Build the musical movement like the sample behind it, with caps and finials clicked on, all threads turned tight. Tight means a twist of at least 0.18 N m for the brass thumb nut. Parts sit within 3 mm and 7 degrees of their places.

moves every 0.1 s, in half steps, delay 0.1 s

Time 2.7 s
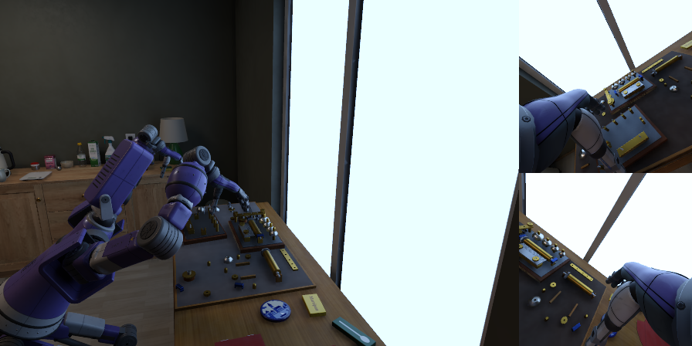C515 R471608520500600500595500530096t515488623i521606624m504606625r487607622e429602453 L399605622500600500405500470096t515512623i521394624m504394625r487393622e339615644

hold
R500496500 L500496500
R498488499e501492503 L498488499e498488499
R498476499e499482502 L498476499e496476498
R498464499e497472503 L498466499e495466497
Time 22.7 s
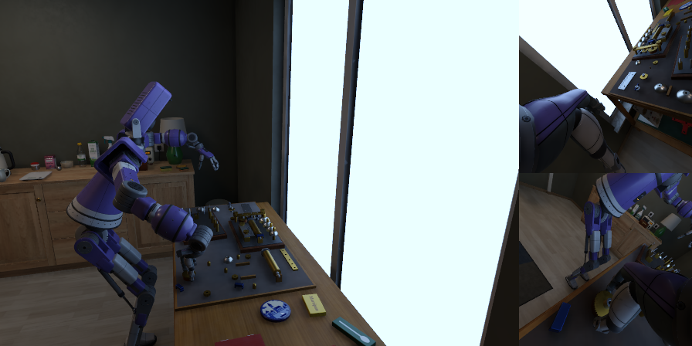C515 R429680530500600500445500583025t515517624i516571625m506544571r490540562e384597523 L417636769500600500404500529096t515512623i521394624m504394625r487393622e322586765

R500498500t501513498m500500497r500501497
R500490500
R499478502i502487498m500500497r500501497
R497466512500502500500
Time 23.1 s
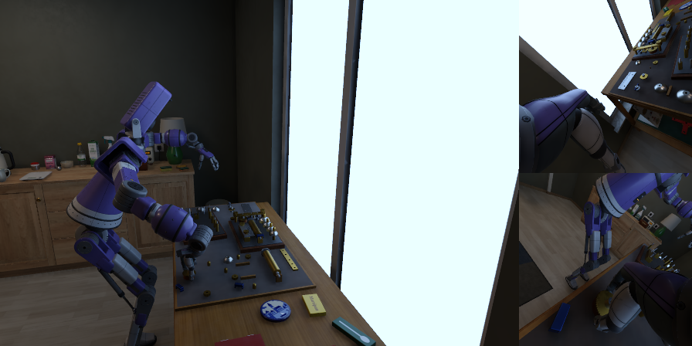C515 R429679530500600500445500583025t515518624i515572625m506544567r490541559e384597522 L417636769500600500404500529096t515512623i521394624m504394625r487393622e322586765

R495458524m500500497r500501498
R492458547500504500500
R489464567500506500500
R485474585501506503500m500501499r500501499
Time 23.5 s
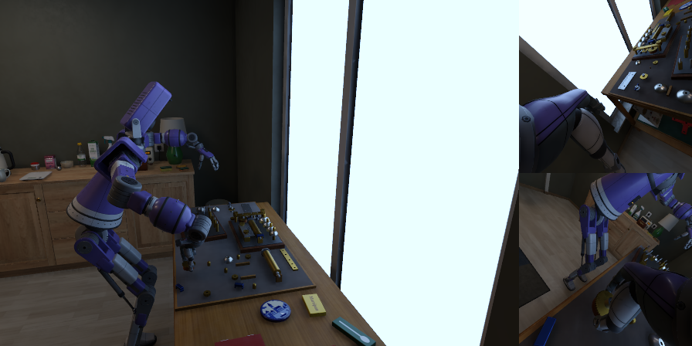C515 R428671535501600500446500584025t515518624i516572625m506544564r490542556e380591520 L417636769500600500404500529096t515512623i521394624m504394625r487393622e322586765

R483480600502506501500
R480484605502508501500
R479484607502508501500
R480484605502508501500
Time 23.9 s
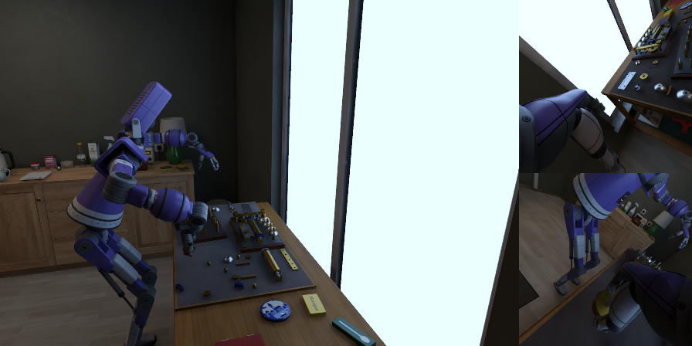C515 R425666556500600500451500587025t515518624i516572625m506545563r490543555e377587519 L417636769500600500404500529096t515512623i521394624m504394625r487393622e322586765

R482484606503508499500
R481484608503508499500
R481484608504508502500
R480484605504508502500
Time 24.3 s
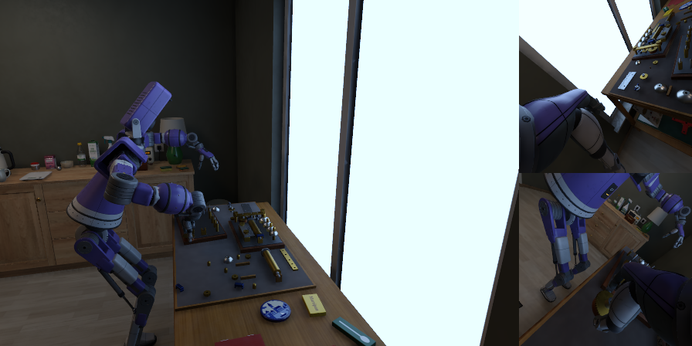C515 R420663579500600500456500590025t515518624i516572625m506545563r490543555e379589520 L417636769500600500404500529096t515512623i521394624m504394625r487393622e322586765

R481486604502506501500e536528517
R483486604503506499500e543530522
R482486606503508499500e549538532
R478490604502508501500e553542538
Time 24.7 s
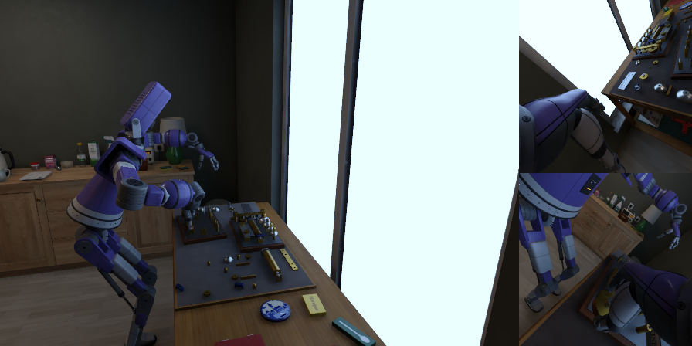C515 R416660603500600502460498592025t515518624i516572625m506545563r490543555e387596524 L417636769500600500404500529096t515512623i521394624m504394625r487393622e322586765

R480492605502508501500e560544547
R481492608502508501500
R481492604502508501500 L500500500
R481492604503508499500
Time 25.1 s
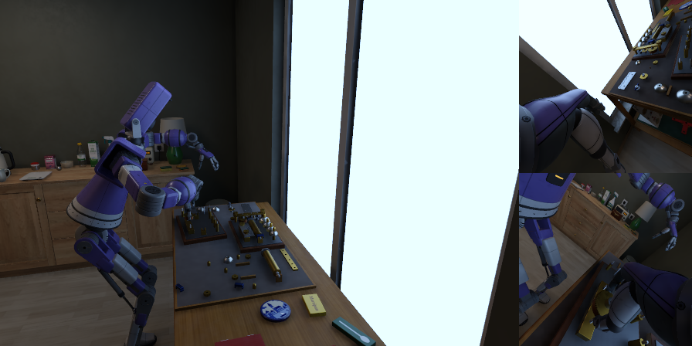C515 R412658626499600502466498594025t515518624i516572625m506545563r490543555e400606534 L417636769500600500404500529096t515512623i521394624m504394625r487393622e322586765

R479494607503508499500
R480494605502508501500
R480494605502508501500e550532598
R482500597501508498500e541526594
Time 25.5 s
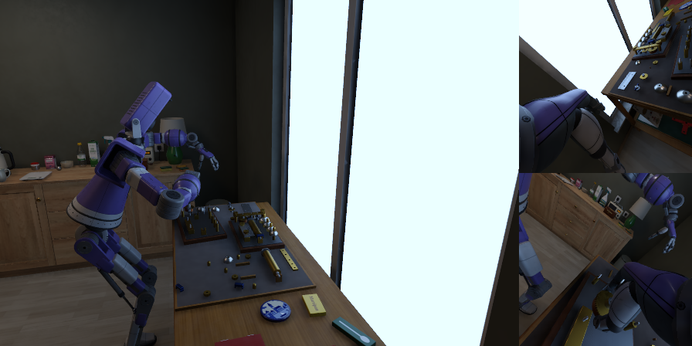C515 R408656650499600503471497596025t515518624i516572625m506545563r490543555e413616552 L417636769500600500404500529096t515512623i521394624m504394625r487393622e322586765

R482506591501508498500
R487516567502506501500
R492522545
R495522524
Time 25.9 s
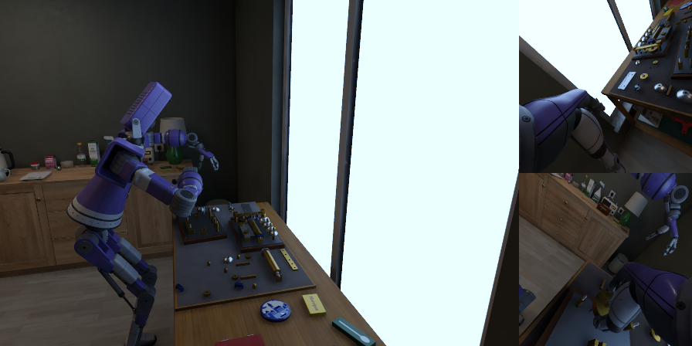C515 R404658669500600503476497597025t515518624i516572625m506545563r490543555e419622571 L417636769500600500404500529096t515512623i521394624m504394625r487393622e322586765

R498518510
R499510502501502498500
hold
hold
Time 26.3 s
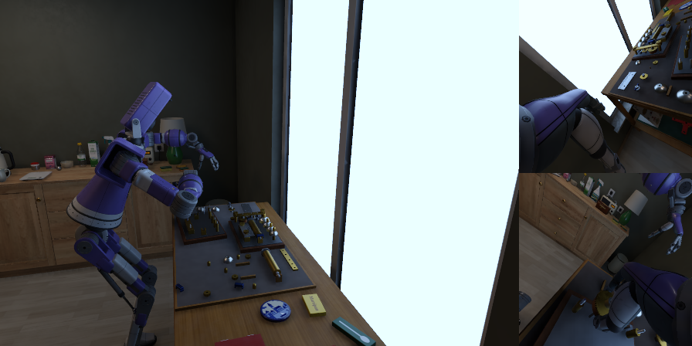C515 R403662672500600504477496597025t515518624i516572625m506545563r490543555e419624574 L417636769500600500404500529096t515512623i521394624m504394625r487393622e322586765

hold
hold
Rt502513498i501487497
hold
hold
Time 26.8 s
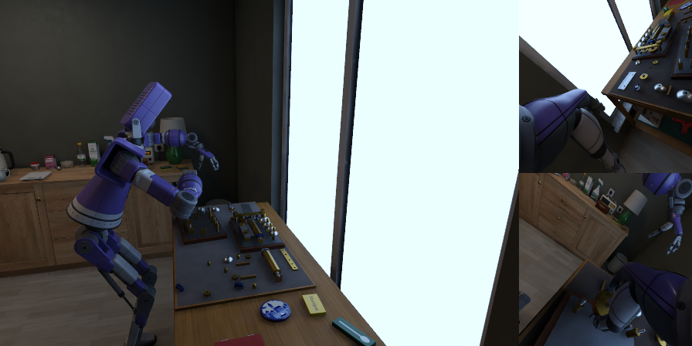C515 R403662672500600504477496597025t516518624i516571625m506545563r490543555e419624574 L417636769500600500404500529096t515512623i521394624m504394625r487393622e322586765

R501502498500500496500
R501506498499500493500
R498510499501500494500
R498512499501498494500
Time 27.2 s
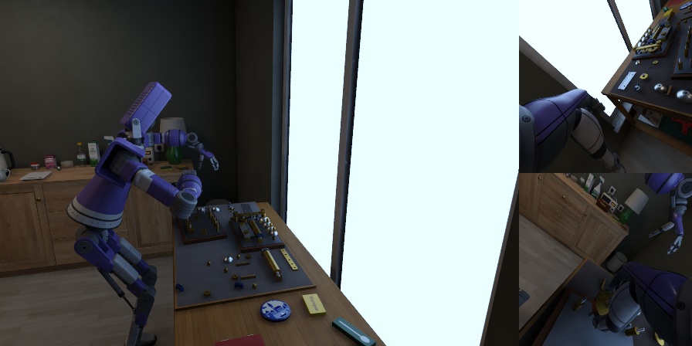C515 R404663672504600504477497597025t516518624i515571625m506545563r490543555e419625574 L417636769500600500404500529096t515512623i521394624m504394625r487393622e322586765

R499512497
R500508500
hold
hold
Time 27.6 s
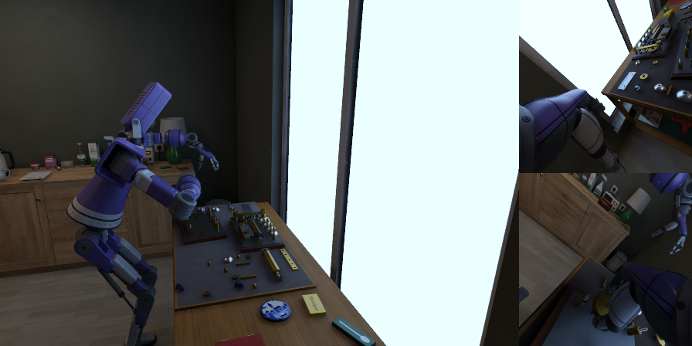C515 R404665672506600504476497597025t516518624i515571625m506545563r490543555e418626574 L417636769500600500404500529096t515512623i521394624m504394625r487393622e322586765

hold
R500504500
R500512500
R500520500
R500526500
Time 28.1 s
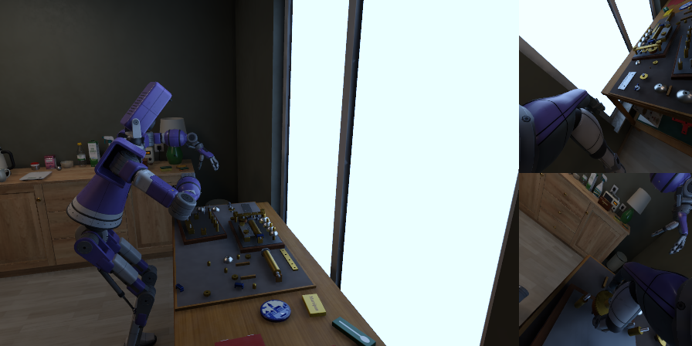C515 R404666672506600504476497597025t516518624i515571625m506545563r490543555e417626574 L417636769500600500404500529096t515512623i521394624m504394625r487393622e322586765

R500530500
R500530500t499514498
R501522498
R501514498
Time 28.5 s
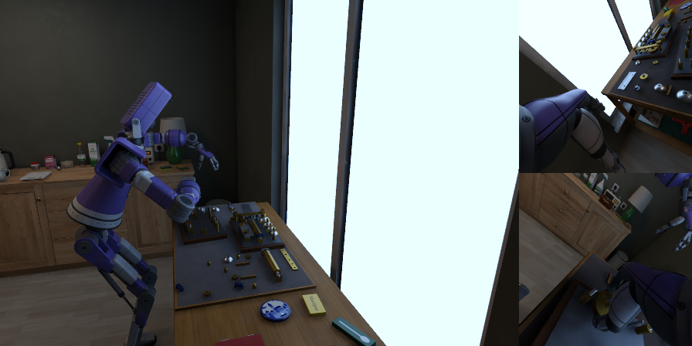C515 R404673672506600504476497597025t517518624i515571625m506545563r490543555e415629573 L417636769500600500404500529096t515512623i521394624m504394625r487393622e322586765

R502506501
hold
hold
Rt501510499i501490499
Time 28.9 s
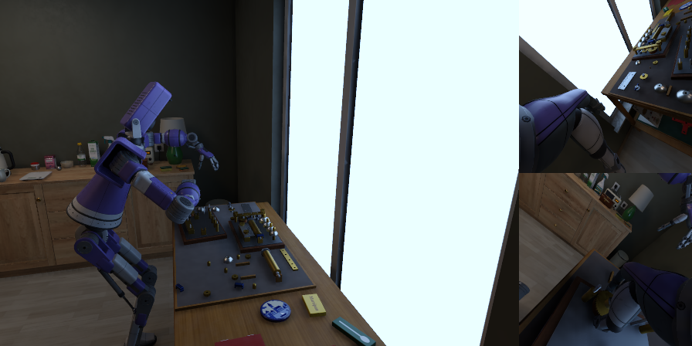C515 R404675672506600504476497597025t515518624i515571625m506545563r490543555e415630573 L417636769500600500404500529096t515512623i521394624m504394625r487393622e322586765

Rt500503500i500497500
R500500500t500499500i500501500
Rt500499500
Rt500498500i500501500
Rt500498500i500502500
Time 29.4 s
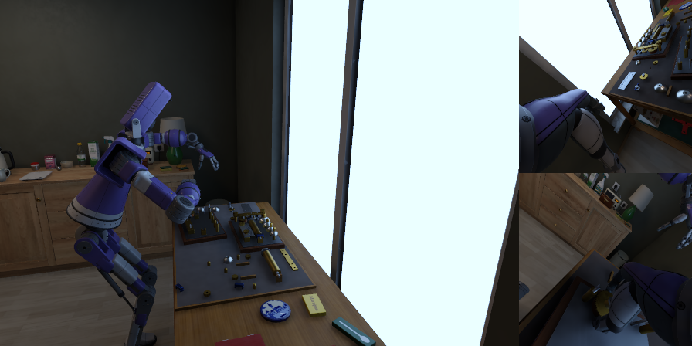C515 R404675672506600504476497597028t516516624i515574625m506545563r490543555e415630573 L417636769500600500404500529096t515512623i521394624m504394625r487393622e322586765

Rt500494500i500507500m500500502r500499502
Rt500488500i500514500m500499506r500499505
Rt500486500r500497506
Rt500493500i500507500r500498507
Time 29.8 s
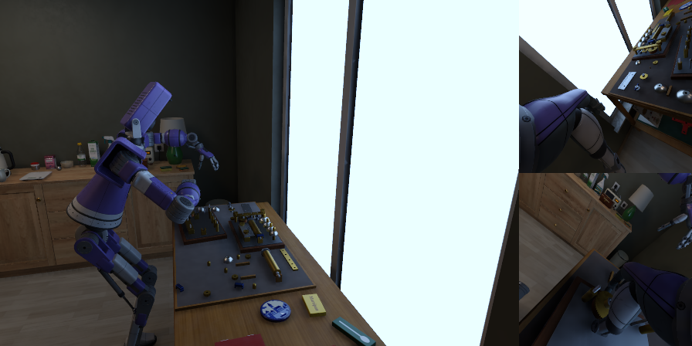C515 R404674672506600504476497597041t515508624i515584626m506544566r490542559e415630573 L417636769500600500404500529096t515512623i521394624m504394625r487393622e322586765

Rt499500500m500500503r500499505
Rt500503500m500500504r500500504
Rm500500505
Rm500500506
Rm500501507
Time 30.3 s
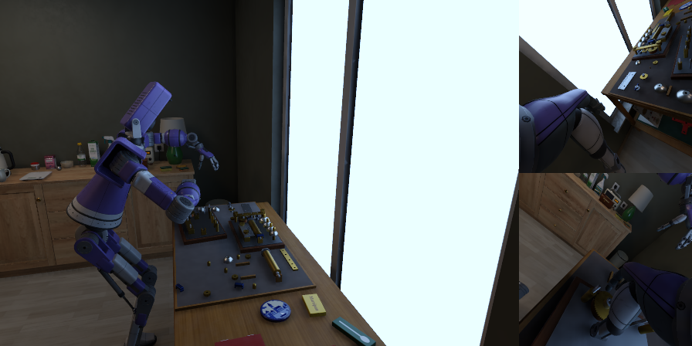C515 R404674672506600504476497597045t515506624i515588625m506543569r490540565e415630573 L417636769500600500404500529096t515512623i521394624m504394625r487393622e322586765

R498502499m500501508
R498502499m500501509
R498494499m500501507
R498480499
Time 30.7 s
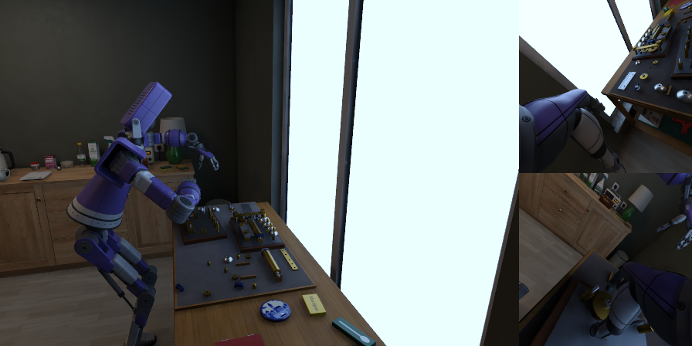C515 R404674672506600504476497597045t515506624i515588625m506544577r490540566e415630573 L417636769500600500404500529096t515512623i521394624m504394625r487393622e322586765

R500460500m500500499
R502448501500502500500m500499495
R507444508500504500500
R517444516499508502500t500502500i500497500m500499496e524470520
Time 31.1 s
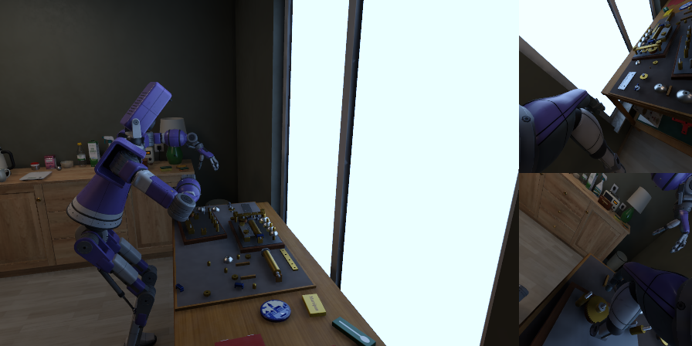C515 R404666672506600504477497597045t515506624i515588625m506544578r490540566e417627574 L417636769500600500404500529096t515512623i521394624m504394625r487393622e322586765

R530454529499516502500t500508500i500492500
R545468541499522502500t500512500i500488500m500500499
R557486553499528502500t500511500i500488500
R568496562499534502500t500510500i500488500
